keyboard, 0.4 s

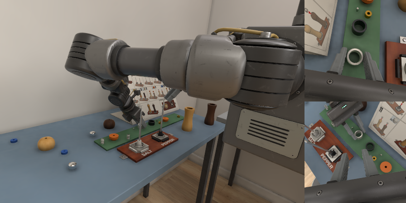R 96 229 860, -62 77 -18, -28 0 96, 29. L -23 362 840, 47 77 44, 69 0 -73, 36. Camera 392, 2 28 96, 100 -9 0

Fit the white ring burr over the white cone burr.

L> r11 s1 x13
